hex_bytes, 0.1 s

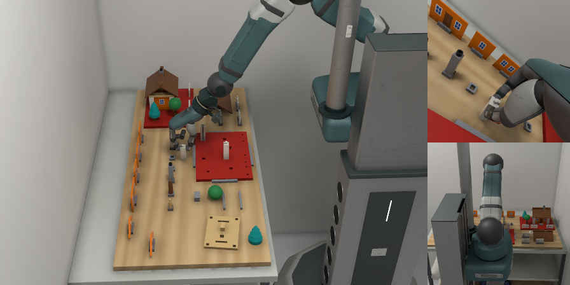R -101 1041 1395, 0 100 -5, -100 0 3, 5, tips 16 32 124, 16 59 126, 6 44 70. Base. Camera 1118, 0 59 81, 100 1 0

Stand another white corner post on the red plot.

7FA8088027E887D8BFFFF800800800800800800800800800800800800
